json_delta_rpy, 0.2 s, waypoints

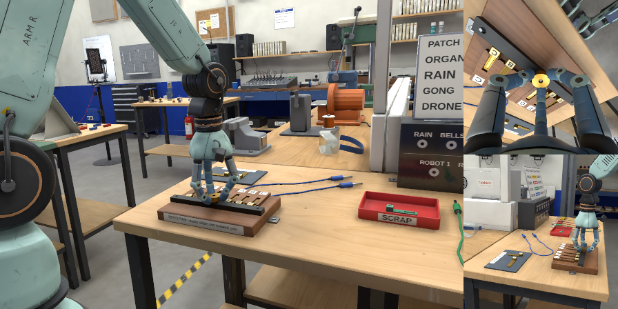R 341 -119 54, 0 0 -100, -18 98 0, 24, tips 0 -20 146, 17 9 147, -17 11 146. Base. Camera -289 -466 332, 88 41 -25, 41 -91 -6

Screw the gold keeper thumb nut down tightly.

{"arm": {"position": {"x": 0.8, "y": 0.6, "z": 0.0}, "rotation": {"roll": 0.0, "pitch": 0.0, "yaw": -29.1}, "grip": 0.06, "thumb": {"thumb_x": 0.0, "thumb_y": 14.5, "thumb_z": -6.5}, "index": {"index_x": -19.0, "index_y": -10.1, "index_z": -10.9}, "middle": {"middle_x": 17.7, "middle_y": -12.4, "middle_z": -10.8}}, "base": {"forward": 0.1, "left": 0.1, "turn_left": 0.0}}
